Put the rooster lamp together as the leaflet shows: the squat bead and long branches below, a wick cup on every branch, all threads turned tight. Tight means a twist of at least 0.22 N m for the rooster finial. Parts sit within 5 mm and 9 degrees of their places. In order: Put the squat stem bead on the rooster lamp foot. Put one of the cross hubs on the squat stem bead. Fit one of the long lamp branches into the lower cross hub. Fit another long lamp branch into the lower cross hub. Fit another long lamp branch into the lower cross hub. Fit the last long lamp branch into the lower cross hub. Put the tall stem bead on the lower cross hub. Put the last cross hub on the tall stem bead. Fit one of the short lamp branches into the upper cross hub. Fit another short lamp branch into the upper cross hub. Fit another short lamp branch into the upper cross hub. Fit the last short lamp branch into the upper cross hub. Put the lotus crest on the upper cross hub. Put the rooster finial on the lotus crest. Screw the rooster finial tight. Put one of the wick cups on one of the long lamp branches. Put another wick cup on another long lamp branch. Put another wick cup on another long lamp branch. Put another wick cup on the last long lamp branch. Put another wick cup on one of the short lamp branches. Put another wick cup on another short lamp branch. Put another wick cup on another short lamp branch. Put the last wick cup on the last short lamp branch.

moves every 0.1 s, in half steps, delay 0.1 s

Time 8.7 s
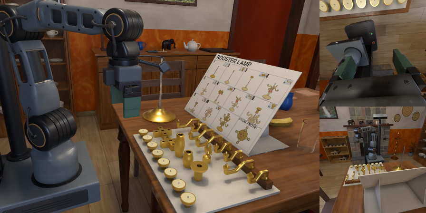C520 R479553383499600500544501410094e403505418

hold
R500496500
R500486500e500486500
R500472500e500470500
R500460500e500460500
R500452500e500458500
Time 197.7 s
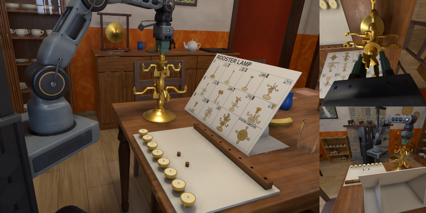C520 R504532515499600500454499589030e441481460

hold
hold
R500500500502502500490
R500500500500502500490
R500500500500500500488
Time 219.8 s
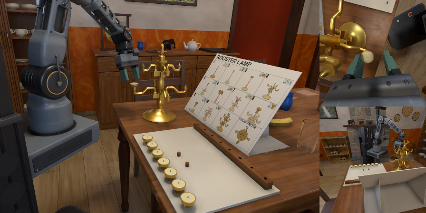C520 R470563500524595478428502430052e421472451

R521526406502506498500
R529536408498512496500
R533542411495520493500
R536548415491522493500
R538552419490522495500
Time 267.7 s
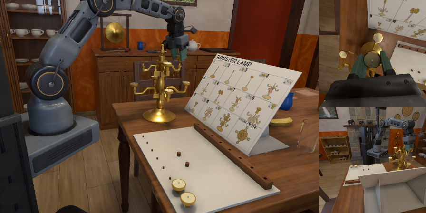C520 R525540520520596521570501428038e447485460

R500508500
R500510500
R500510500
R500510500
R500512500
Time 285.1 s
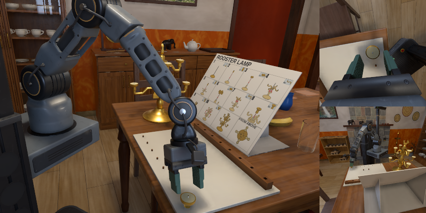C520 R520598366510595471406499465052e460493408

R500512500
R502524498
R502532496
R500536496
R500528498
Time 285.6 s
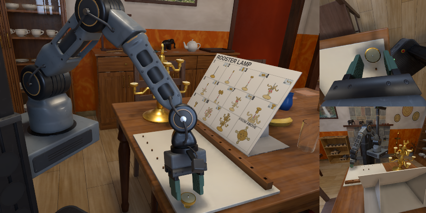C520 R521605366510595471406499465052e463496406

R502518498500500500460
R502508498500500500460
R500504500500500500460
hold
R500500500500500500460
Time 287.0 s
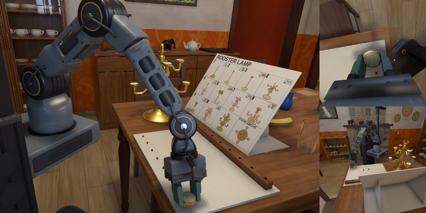C520 R521606366510595471406499465038e464497406

R495436556
R491430569
R489430575
R488432579
R486434581502498500500
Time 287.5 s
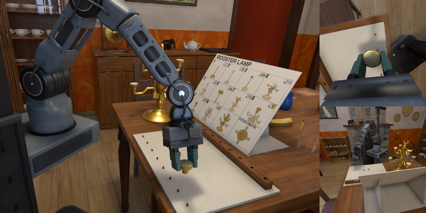C520 R519589381511595470406499465038e454485416

R484436583
R484438583500498500500
R484438583500496500500
R482440585
R480440584
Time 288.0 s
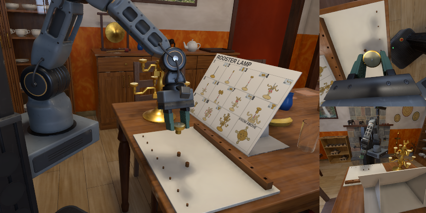C520 R514570405512595471407500462038e438474429

R480442586500498500500
R480442586
R478444586502498500500
R478444586502496500500
R479446588
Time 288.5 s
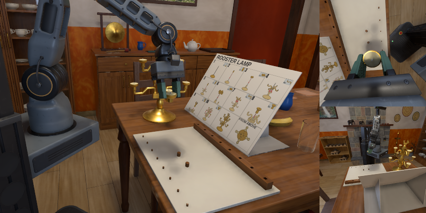C520 R509556426513595471408500461038e427471434

R479448590500498500500
R477450590
R477450590500498500500
R477452592500496502500
R479454592
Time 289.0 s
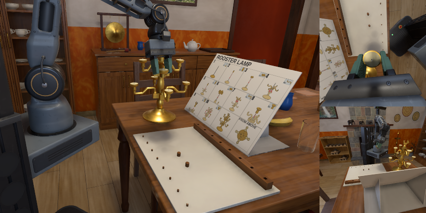C520 R503541451514595471409501458038e421470436

R479456594500498500500
R479460596500498500500
R479462596
R480466599500498502500
R482468601
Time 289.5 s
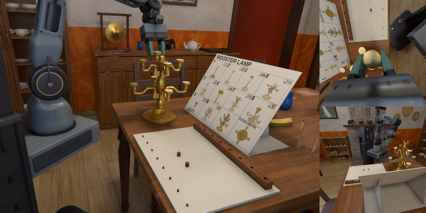C520 R497529479514594470410500456038e424471444

R484474601500498500500
R486478601500496500500
R490484604
R494494604500498500500
R498506604500498500500
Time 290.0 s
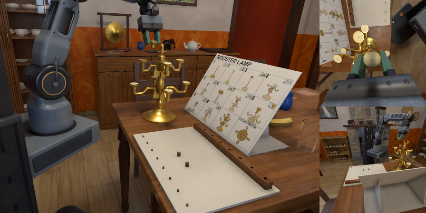C520 R493522507515594470411499454038e432478460

R504516603500498500500
R513532598500496500500
R520548586
R522556564500498500500
R522558544
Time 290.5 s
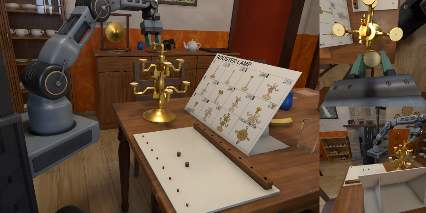C520 R495528531515594470412499452038e440491477

R516548524500498500500
R509534511
R504516502
hold
hold
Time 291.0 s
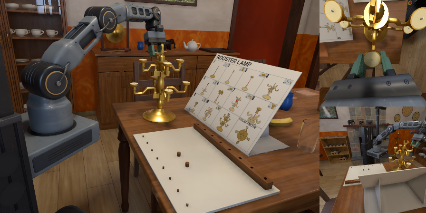C520 R499539538515594469413498451038e444499483

R500500500
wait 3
R500502500
R500506500
R500508502
R500508502
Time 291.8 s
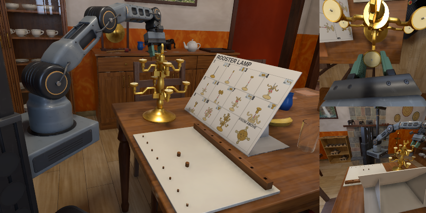C520 R499540538515594469413498451038e443499483

R500510500
R500510498
R500510498
R500510500
R500510500
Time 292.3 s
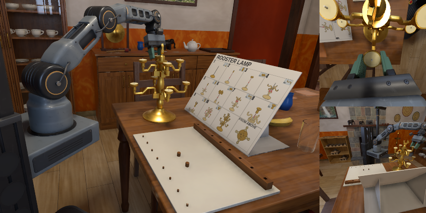C520 R499543538515594469413498451038e443499483

R498508500
R500504500
hold
hold
R500502500500500500514
hold
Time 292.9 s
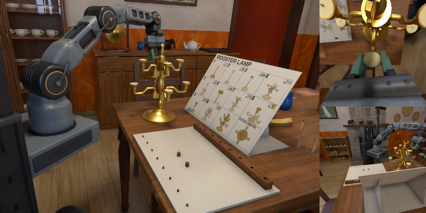C520 R498544538515594469413498451038e443499483

hold
hold
hold
hold
R500494502
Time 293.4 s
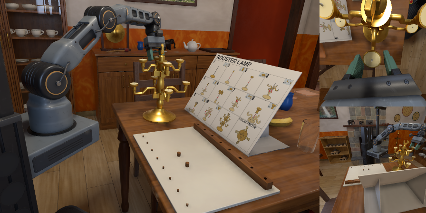C520 R498545538515594469413498451052e443499483

R497482506
R491466509
R483450508
R470440501
R453436487
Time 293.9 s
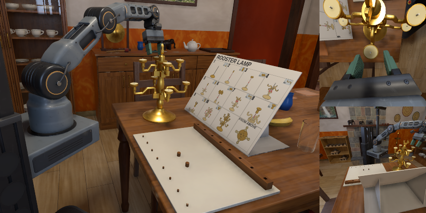C520 R496536539515594470413498451052e443500484

R440436476
R435440468
R437446470
R446454475
R462464482
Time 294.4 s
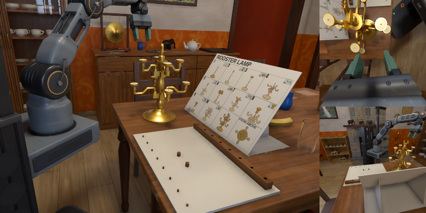C520 R478519532516594470413499451052e431485474

R477476488
R488486495
hold
hold
R500502500
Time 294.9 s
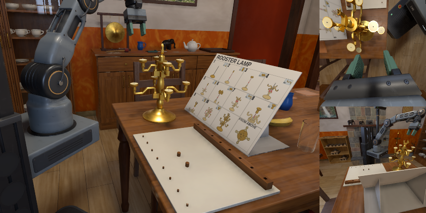C520 R475515530516594469413499451052e429483472

hold
hold
hold
hold
hold
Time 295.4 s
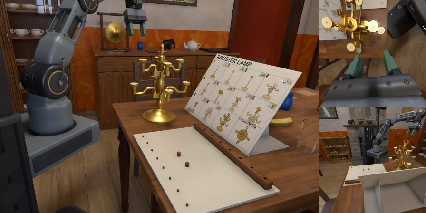C520 R475515530515594469413498451052e429483472

hold
hold
hold
hold
hold
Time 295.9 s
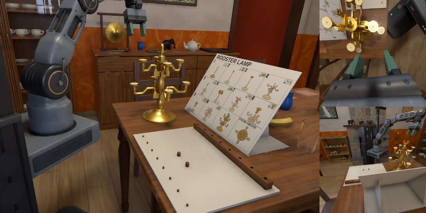C520 R475515530515594469413498451052e429483472

done
